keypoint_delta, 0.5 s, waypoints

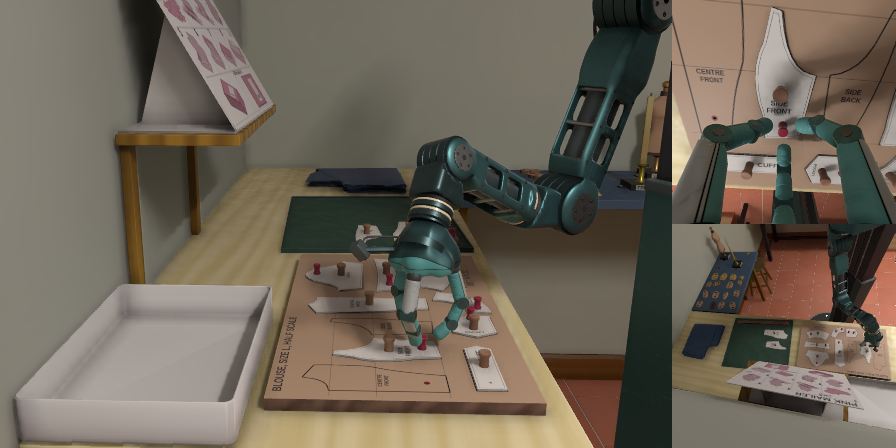R 124 406 907, 0 100 0, 46 0 89, 32, tips 0 -24 152, 21 12 152, -21 12 152. Base. Camera 455, 0 27 96, 100 0 0

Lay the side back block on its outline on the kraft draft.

R480460600498500496502500504t500500500i501501500m499500500 B500500500
